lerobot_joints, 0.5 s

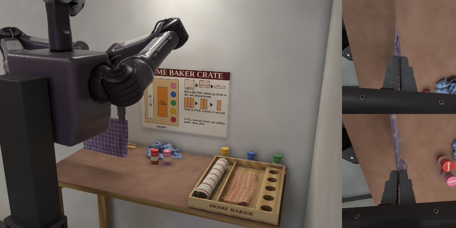R joints 118 5 -107 104 -69 24 97, 387 46 253, -1 0 -100, 100 4 -1, 2. L joints 132 59 -125 129 -79 17 67, 378 249 254, 0 0 -100, 100 5 0, 2. Torso joints 830. Base. Camera -674 -824 672, 83 49 -28, 51 -86 0
{"right_j1.pos": 118.3, "right_j2.pos": 5.3, "right_j3.pos": -107.3, "right_j4.pos": 104.3, "right_j5.pos": -68.6, "right_j6.pos": 24.0, "right_j7.pos": 96.8, "right_grip.pos": 2, "left_j1.pos": 131.7, "left_j2.pos": 59.5, "left_j3.pos": -125.4, "left_j4.pos": 128.6, "left_j5.pos": -78.9, "left_j6.pos": 16.6, "left_j7.pos": 67.0, "left_grip.pos": 2, "t1.pos": 830.2, "forward.pos": 0.0, "left.pos": 0.0, "turn_left.pos": 0.0}

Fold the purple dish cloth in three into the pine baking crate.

{"right_j1.pos": 118.3, "right_j2.pos": 6.0, "right_j3.pos": -107.6, "right_j4.pos": 104.5, "right_j5.pos": -68.4, "right_j6.pos": 23.9, "right_j7.pos": 96.2, "right_grip.pos": 3, "left_j1.pos": 131.3, "left_j2.pos": 58.3, "left_j3.pos": -125.2, "left_j4.pos": 128.1, "left_j5.pos": -78.6, "left_j6.pos": 16.8, "left_j7.pos": 67.6, "left_grip.pos": 3, "t1.pos": 830.2, "forward.pos": 6.8, "left.pos": -8.0, "turn_left.pos": -1.8}
